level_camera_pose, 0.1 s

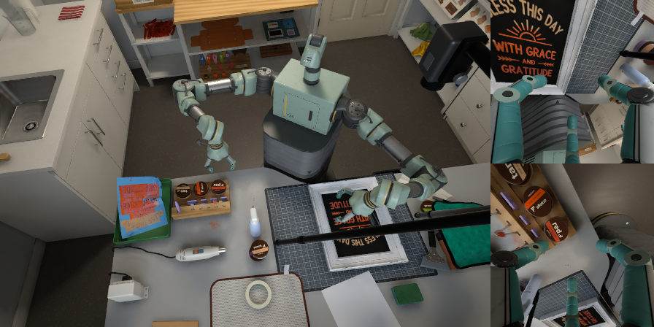R -179 1091 693, 0 100 0, 82 0 58, 83, tips 0 -49 146, 43 24 146, -43 25 146. L 313 1061 449, -32 93 19, -62 -5 -78, 89, tips 0 52 147, 46 -26 147, -45 -26 147. Base. Camera 1280, -6 84 53, 100 7 0
R455773423500600500582500558083t500500500i500500500m500500500 L578765362468593519438495422089t500500500i500500500m500500500 B500500500

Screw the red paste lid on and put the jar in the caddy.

done
